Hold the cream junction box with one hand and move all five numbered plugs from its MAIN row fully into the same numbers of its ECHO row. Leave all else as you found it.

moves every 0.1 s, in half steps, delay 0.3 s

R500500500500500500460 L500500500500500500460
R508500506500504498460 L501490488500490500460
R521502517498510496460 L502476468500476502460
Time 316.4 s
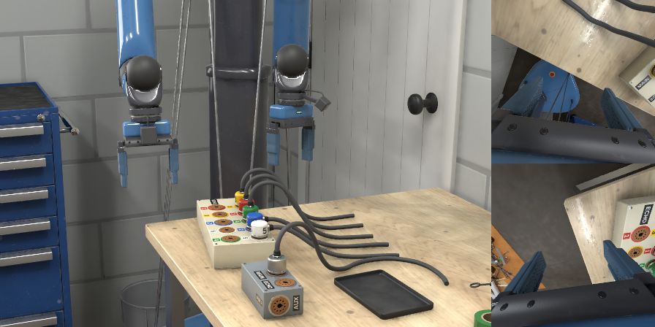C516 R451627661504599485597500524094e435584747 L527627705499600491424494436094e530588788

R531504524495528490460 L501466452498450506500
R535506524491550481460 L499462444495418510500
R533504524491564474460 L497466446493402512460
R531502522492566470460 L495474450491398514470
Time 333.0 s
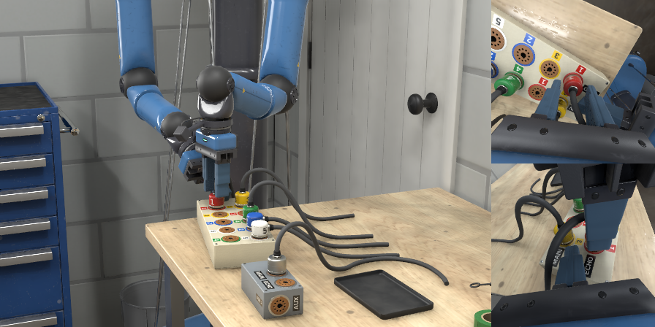C516 R491637673551550430419499441000e430595785 L486627663499600496449503586036e520592734

L539456450486518501500
L554482433494520496500
L558502425501520490500
L556516427507520488500
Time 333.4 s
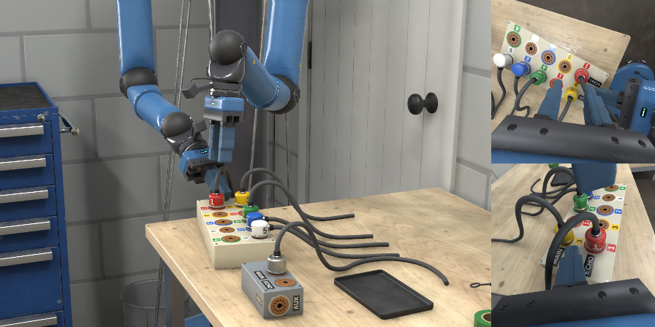C516 R491637673551550430419499441000e430595785 L491612658492598481457514589036e521592734

L545542442519518489500
L530564460526514491500
L515574477522506493500
L505570490514502497500
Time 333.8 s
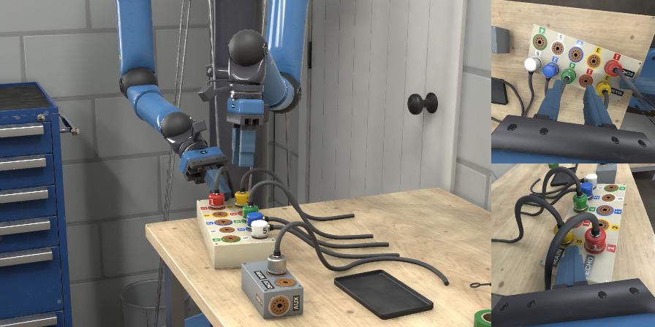C516 R491637673551550430419499441000e430595785 L502615644497599488472511596036e521589722

L500556496506500498500
L500538496
L498520496
L498508494
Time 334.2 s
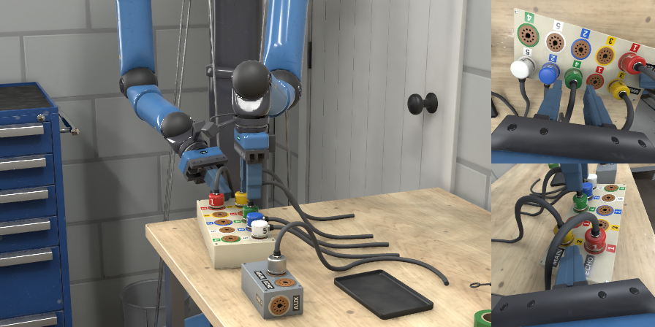C516 R491637673551550430419499441000e430595785 L504629642500600500476500597036e521587718

hold
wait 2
L500506494
L500514496
L500524496
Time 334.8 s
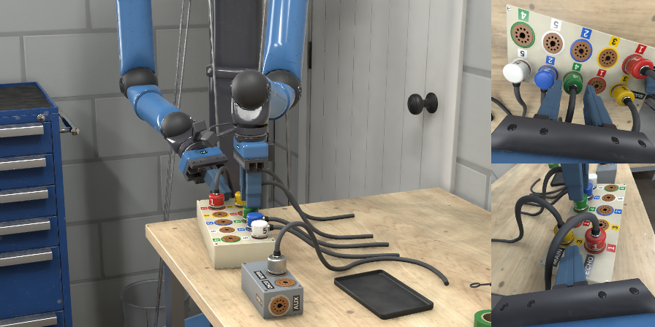C516 R491637673551550430419499441000e430595785 L504631642500600500475500597036e521587718

L500532494
L500536492
L500532494
L500522496
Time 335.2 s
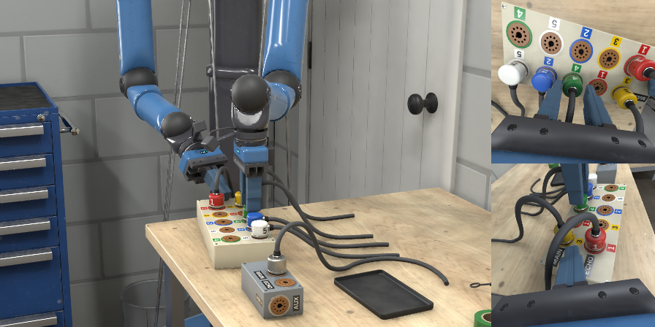C516 R491637673551550430419499441000e430595785 L504635642500600500475500597036e521588719

L500514496
hold
L500504494
hold
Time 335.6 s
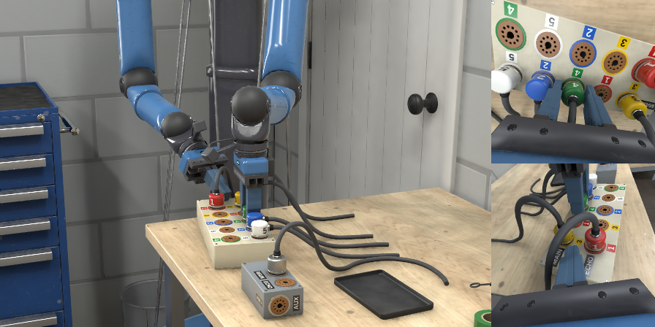C516 R491637673551550430419499441000e430595785 L504639642500600500475500597036e521588719

hold
hold
L500504494500500500479
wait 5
L500502496498500500500
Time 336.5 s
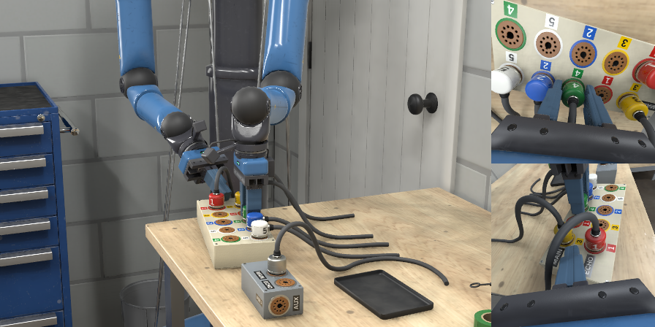C516 R491637673551550430419499441000e430595785 L504639642500600499475501597031e521588720

L500498496490500497500
L500494496496500498500
L500492494516500503500
L500490494
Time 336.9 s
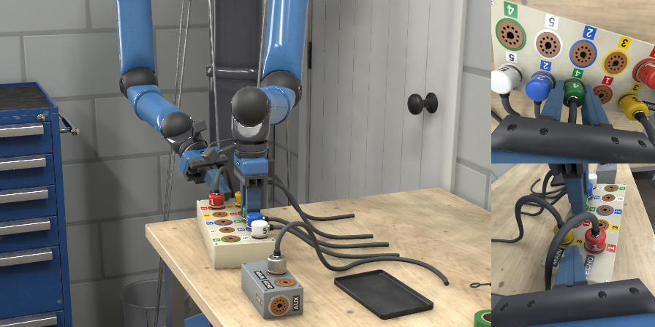C516 R491637673551550430419499441000e430595785 L504639642500600498476502597030e522589722

L500490496490500497500
L500490496486500497500
L500490494510500505500
R497552512
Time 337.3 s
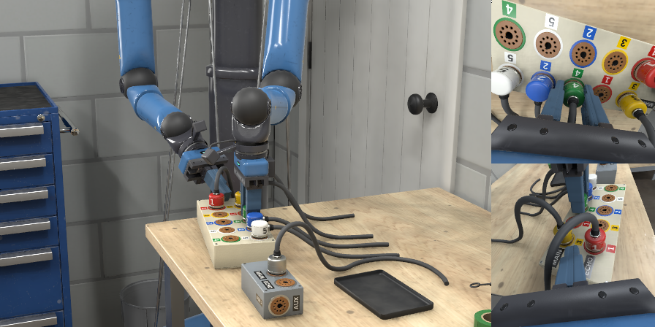C516 R491637672551550430419499441000e430595785 L504639642500600502476498597030e521588720

L500492496492500498500
L500490496
R495552514 L500490496508500502500
L500490494
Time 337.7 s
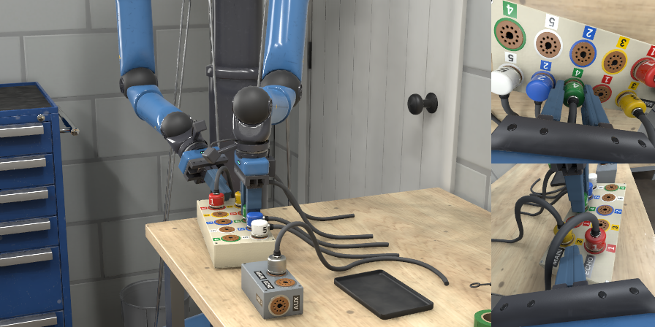C516 R491637672551550430419499441000e430595785 L504639642499600502476498597030e521588720

L500490496490500497500
L500490496486500495500
L500488494510500503500
L502488494
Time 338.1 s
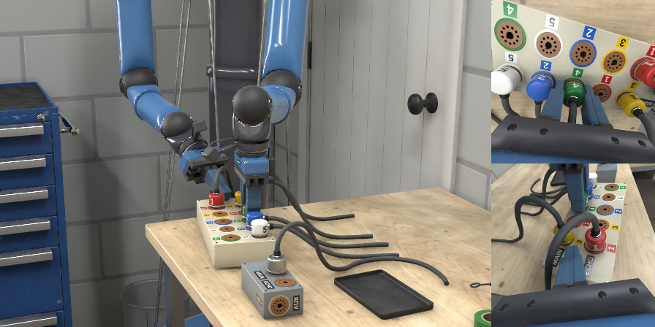C516 R491637672551550430419499441000e430595786 L504638642499600502476498597030e521588720

L500488494490500497500
L500488496
L500488496510500503500
L502498494518500505500
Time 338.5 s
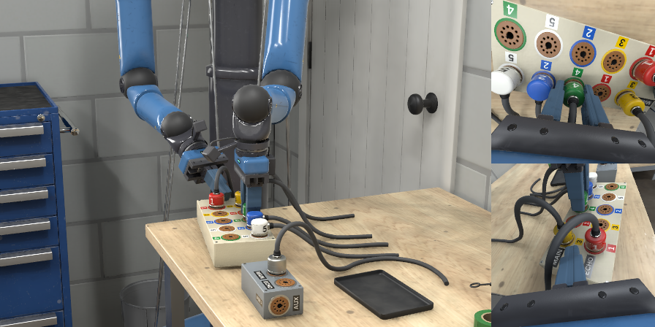C516 R491637673551550430419499441000e430595786 L504638642499600502476498597030e521588720

L502506494504500500500
L500508496494500496500
R495554510 L500504498494500498500
L500502498498500500500
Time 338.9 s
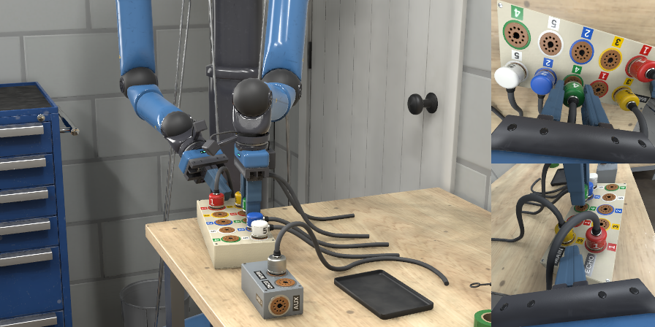C516 R491637673551550430419499441000e430595785 L504635642498600503475496597030e521587717

hold
R498554508
hold
hold
